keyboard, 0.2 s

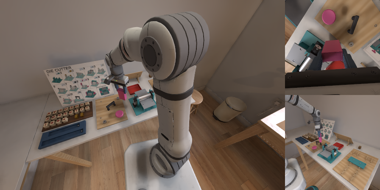R -143 466 451, 0 100 0, -93 0 38, 47. Base. Camera 657, 0 75 66, 100 0 0

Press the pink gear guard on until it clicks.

> d19 r4 w1 e8 x10
